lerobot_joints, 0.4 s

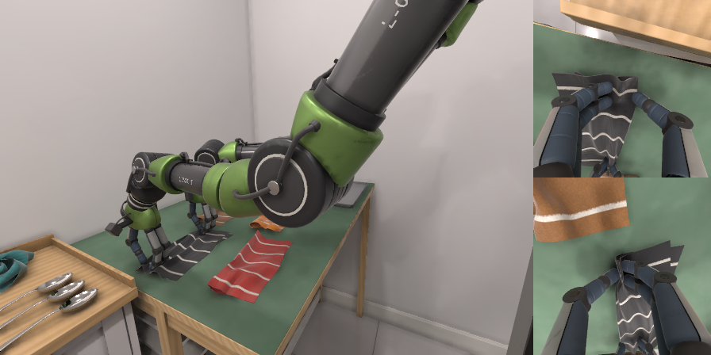R joints -16 30 60 -14 -55 -157, 681 -65 799, -5 0 -100, -100 4 5, 1, tips 0 -11 146, 12 7 147, -12 7 147. L joints -11 26 66 -11 -54 -162, 683 126 801, -1 0 -100, 100 7 -1, 27, tips 0 23 145, 12 -21 146, -12 -21 147. Torso joints 632. Base. Camera 182 462 1127, 45 -86 -25, -89 -45 -4
{"right_j1.pos": -16.5, "right_j2.pos": 29.7, "right_j3.pos": 59.9, "right_j4.pos": -14.0, "right_j5.pos": -54.5, "right_j6.pos": -157.0, "right_grip.pos": 1, "right_thumb_x.pos": 0.0, "right_thumb_y.pos": -11.1, "right_thumb_z.pos": 145.8, "right_index_x.pos": 11.5, "right_index_y.pos": 6.9, "right_index_z.pos": 147.0, "right_middle_x.pos": -11.5, "right_middle_y.pos": 6.7, "right_middle_z.pos": 147.5, "left_j1.pos": -10.7, "left_j2.pos": 26.1, "left_j3.pos": 65.7, "left_j4.pos": -11.4, "left_j5.pos": -53.9, "left_j6.pos": -162.1, "left_grip.pos": 21, "left_thumb_x.pos": 0.0, "left_thumb_y.pos": 22.8, "left_thumb_z.pos": 145.2, "left_index_x.pos": 11.5, "left_index_y.pos": -21.5, "left_index_z.pos": 146.5, "left_middle_x.pos": -11.5, "left_middle_y.pos": -21.1, "left_middle_z.pos": 146.5, "t1.pos": 631.7, "forward.pos": 0.0, "left.pos": 0.0, "turn_left.pos": 0.0}

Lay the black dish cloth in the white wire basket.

{"right_j1.pos": -16.4, "right_j2.pos": 29.7, "right_j3.pos": 59.7, "right_j4.pos": -14.0, "right_j5.pos": -54.4, "right_j6.pos": -157.0, "right_grip.pos": 0, "right_thumb_x.pos": 0.0, "right_thumb_y.pos": 11.8, "right_thumb_z.pos": 133.8, "right_index_x.pos": 11.5, "right_index_y.pos": -11.0, "right_index_z.pos": 138.1, "right_middle_x.pos": -11.5, "right_middle_y.pos": -12.1, "right_middle_z.pos": 137.9, "left_j1.pos": -10.7, "left_j2.pos": 26.2, "left_j3.pos": 65.0, "left_j4.pos": -11.5, "left_j5.pos": -53.2, "left_j6.pos": -161.9, "left_grip.pos": 20, "left_thumb_x.pos": 0.0, "left_thumb_y.pos": 20.8, "left_thumb_z.pos": 145.3, "left_index_x.pos": 11.5, "left_index_y.pos": -19.6, "left_index_z.pos": 146.4, "left_middle_x.pos": -11.5, "left_middle_y.pos": -18.8, "left_middle_z.pos": 146.5, "t1.pos": 631.6, "forward.pos": 0.1, "left.pos": 0.0, "turn_left.pos": 0.0}
